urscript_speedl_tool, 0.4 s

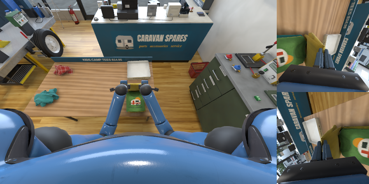R 47 659 455, 0 72 70, 1 70 -72, 8. L -109 659 455, 0 72 70, 0 -70 72, 7. Base. Head 0 60. Camera 870, 0 87 50, 100 0 0

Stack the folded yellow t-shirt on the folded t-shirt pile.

speedl(in_tool([0.002, 0.114, -0.009, 0.08, 0.00, 0.00]), a=5) # right
rq_move(235) # right
speedl(in_tool([-0.002, -0.114, -0.009, -0.08, 0.00, 0.00]), a=5) # left
rq_move(238) # left
set_base([0.000, 0.000, 0.000])
set_head([0.00, 0.00])
